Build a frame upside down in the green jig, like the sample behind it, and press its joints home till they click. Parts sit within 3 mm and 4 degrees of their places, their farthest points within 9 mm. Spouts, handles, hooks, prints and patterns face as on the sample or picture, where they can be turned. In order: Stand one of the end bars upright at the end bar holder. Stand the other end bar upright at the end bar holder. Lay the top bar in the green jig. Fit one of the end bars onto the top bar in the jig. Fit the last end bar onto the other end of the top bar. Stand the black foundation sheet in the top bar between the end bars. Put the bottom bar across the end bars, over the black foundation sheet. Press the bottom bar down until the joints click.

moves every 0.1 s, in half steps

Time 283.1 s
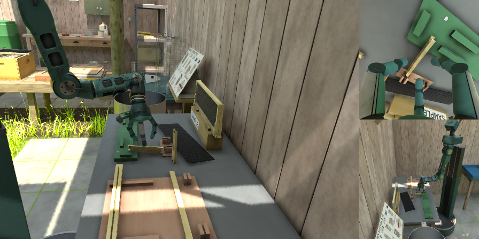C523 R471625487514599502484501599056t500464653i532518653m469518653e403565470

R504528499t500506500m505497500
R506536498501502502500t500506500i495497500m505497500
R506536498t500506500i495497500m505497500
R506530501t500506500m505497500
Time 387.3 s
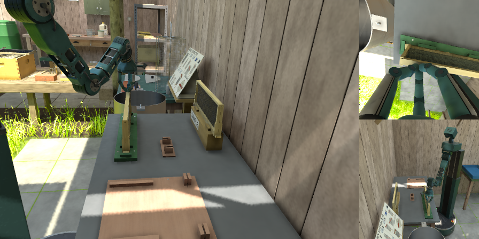C523 R439595572500600500484500401000t500492653i506504653m493504653e410572503

R494516536
R498522520t500504498
R501524507i494497497
R498528501t500507496i491495495m508495495
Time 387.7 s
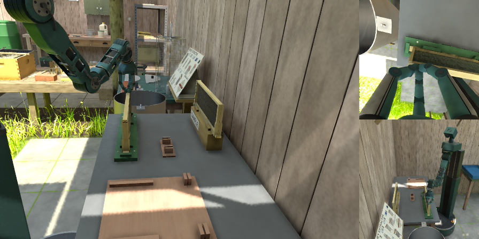C523 R438597576500600501484501401000t500492653i506503653m493504653e410570506

R497532500t500518489i478487484m521488484
R500536500t500527481i467481471m532481471
Rt500529479i465480467m535480468
Rt500529480i465480468
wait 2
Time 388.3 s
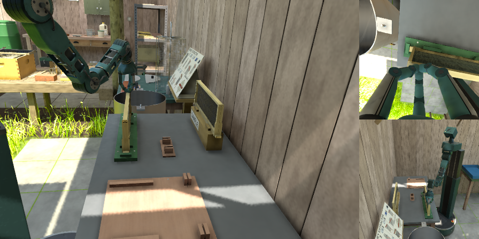C523 R439598576501600502484502401000t500494652i505503652m495503651e410571505

R497528503
R497520500
R497506500
R499492498
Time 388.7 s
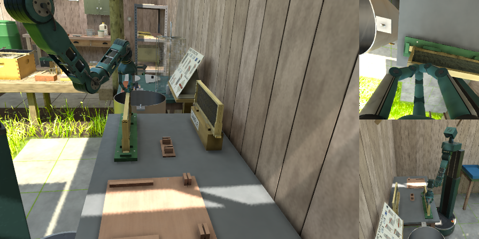C523 R438597576500600500484500401000t500494652i505503652m495503652e410571506

R499480493
R501474486i465480467
R500480484
R503488487
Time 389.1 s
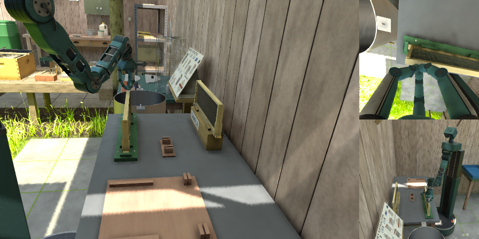C523 R438593573500600500484500401000t500494652i505503652m495503652e410570506

R502496493
hold
hold
Rt500523485i470483475m528484476
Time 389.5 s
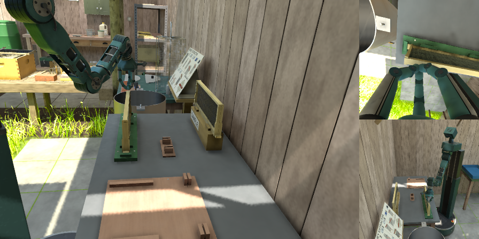C523 R439593573500600500484500401000t500494652i505503652m495503652e411570505

R500500497t500517489i477487483m522488483
R503500485500502500500t500511493i485491490m514492490
R505500465t500504497i494496496m505497496
R509500436502506499500t500502499i496498498m503498498
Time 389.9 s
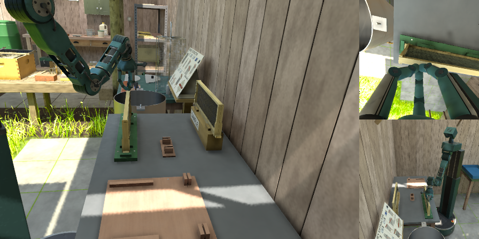C523 R439593568500600500483500402000t500492652i506503653m493504652e410572503

R513500409502508499500
R516500394502508499500t500503498
R518500389500508500500
R518502389499508498500
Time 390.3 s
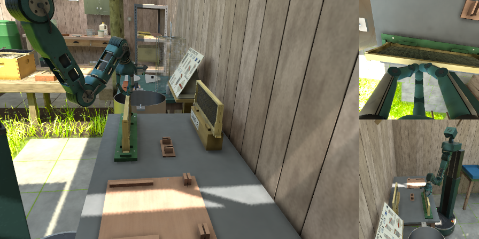C523 R443593545501600502476502403000t500492652i506504653m493504652e409579489

R518502389499508498500
R517500388499508498500
R517500388500510500500
R517500388500510500500
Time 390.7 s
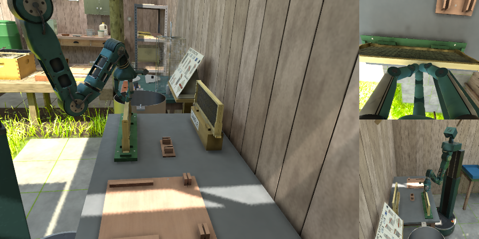C523 R446593521502600503469503405000t500492652i506504653m493504652e405584476

R517502388499508498500
R518502389499508498500
R519502397500508500500
R514510416500506500500
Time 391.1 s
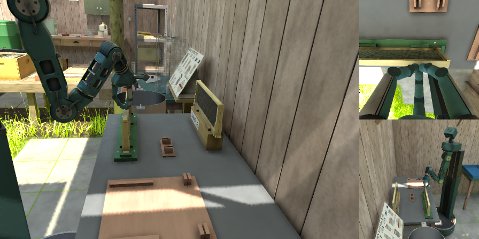C523 R450593498503600504464504407000t500492652i506504653m493504652e401586466

R509518441499504498500
R505524468
R503528487i496498497
R502528499
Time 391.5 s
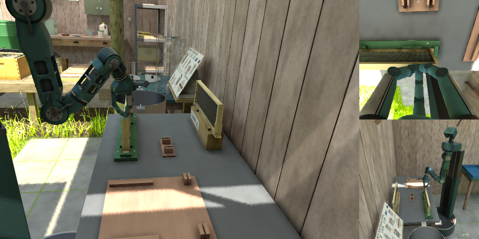C523 R451598492504600503463505407000t500492652i506504652m493504652e396586462

R501528502m504498498
R501532502
R501534502t500508496i490494495m510494495
R501534502498502504500t500519489i477487484m523487484
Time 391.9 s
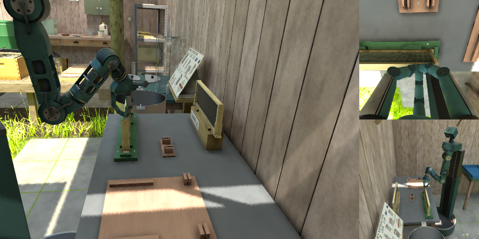C523 R451598491505600504463505407000t500492651i506504651m494504651e395586462

Rt500528481i466481470m533481471
Rt500528481i466480469m533481470
Ri466480470
hold
Rm533481471
Rt500528482
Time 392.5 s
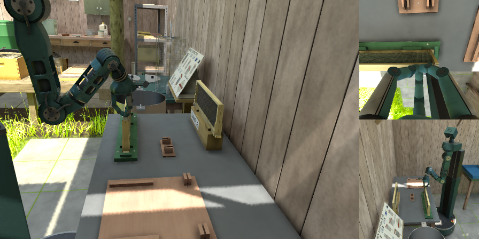C523 R451598492506600504462506408000t500494651i505503650m495503650e394586462

R500526503
R500518503i465480470
R500502503
R499486506i465480469m534481470
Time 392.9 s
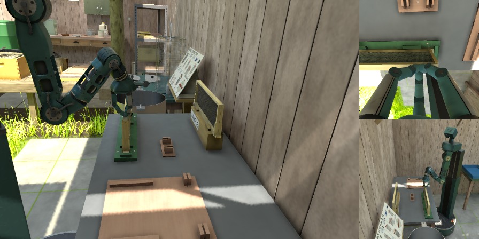C523 R451597492504600503462504408000t500494652i505503652m495503652e396586462

R497476521t500529480i465480468m534480469
R492474540i465480467
R490482563498498501500
R491494549
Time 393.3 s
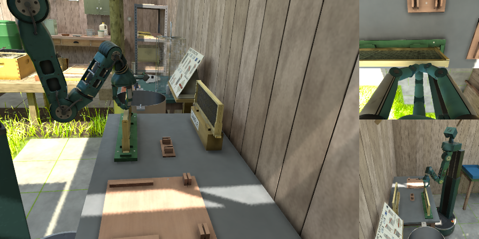C523 R449593501503600502463503407000t500494652i505503652m495503652e401586466

R498500520
R501502502
Rt500528480i466480468m533481469
Rt500522485i472484476m527485477
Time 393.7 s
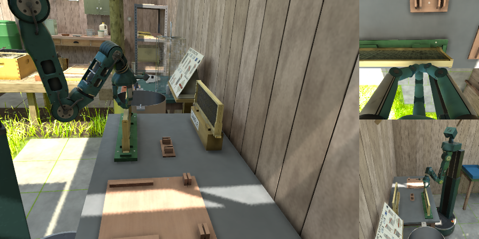C523 R449593502503600502463503407000t500494652i505503652m495503652e401585467

R500500500t500516490i479488484m520489485
Rt500509494i487493491m512493492
R498500523t500502498i496498498m503498498
R492502550498500501500t500502498m503499498
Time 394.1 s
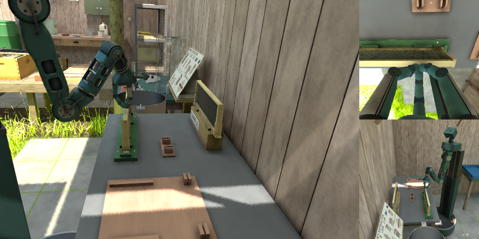C523 R449593505503600502463503407000t500492652i506504653m493504653e401585467

R491502567i496498497
R490502573500500503500t500503498
R487502578500500503500
R486502584500498503500
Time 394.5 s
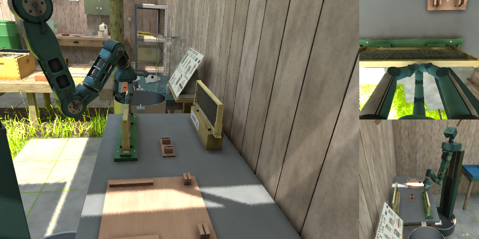C523 R447594519501600501463501407000t500492652i507504652m493504652e404584474

R489500571498498501500
R494500549
R496500527m503498498
hold
